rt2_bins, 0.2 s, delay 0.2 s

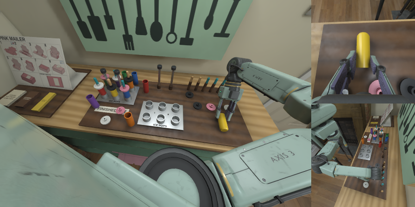R 633 -157 48, -56 -15 -82, -26 97 0, 34. Base. Head 26 52. Camera 224 33 514, 55 27 -79, 44 -90 0

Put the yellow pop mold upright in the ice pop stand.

0 122 138 137 132 113 142 192 128 128 128 128 128
